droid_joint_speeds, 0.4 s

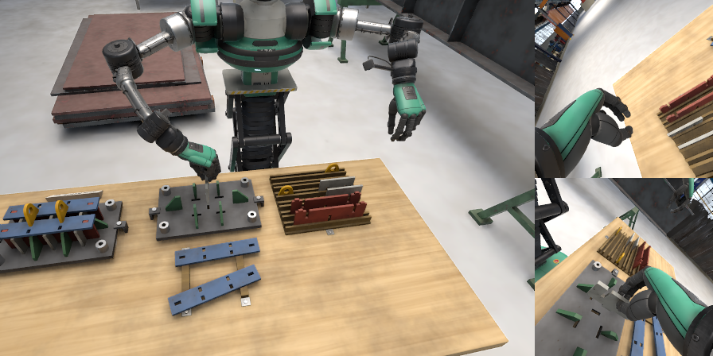R joints 73 59 -79 82 119 -71 -76, 485 -244 151, 1 4 -100, 0 100 4, 2, tips 14 38 124, 23 55 125, 5 54 126, -10 43 56, -22 42 51. L joints 89 68 -80 106 68 -70 41, 532 291 286, 0 1 -100, -100 -1 0, 15, tips 15 -32 124, 23 -62 125, 6 -62 125, -10 -40 66, -22 -39 60. Torso joints 375. Base. Camera 1193 -227 794, -71 17 -68, 19 98 4

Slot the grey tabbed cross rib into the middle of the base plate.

[-0.12, -0.08, -0.10, -0.15, 0.03, 0.13, -0.22, 1.00, 0.000, 0.000, 0.000, 0.000, 0.000, 0.000, 0.000, 0.000, 0.000, 0.000, 0.000, 0.000, 0.000, 0.000, 0.000, 0.00, 0.00, 0.00, 0.00, 0.00, 0.00, -0.01, 0.84, 0.000, 0.000, 0.000, 0.000, 0.000, 0.000, 0.000, 0.000, 0.000, 0.000, 0.000, 0.000, 0.000, 0.000, 0.000, -0.001, 0.000, 0.000, 0.000]
